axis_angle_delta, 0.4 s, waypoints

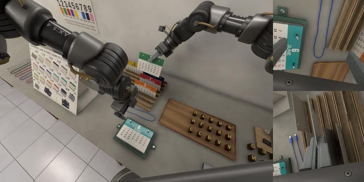R 654 -149 219, 16 60 -78, 74 -60 -31, 1. L 414 -10 142, 23 -18 -96, 77 -57 29, 110. Base. Head -6 50. Camera 128 -8 584, 64 -7 -76, -11 -99 0

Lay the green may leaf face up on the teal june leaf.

right position: -3.4 5.4 -1.0; rotation: 0.62 0.78 0.02 15.0; gripper: 0.0
left position: 9.1 0.0 5.0; rotation: -0.61 -0.79 -0.02 18.4
base: 0.0 0.0 0.1
head: -0.1 0.0
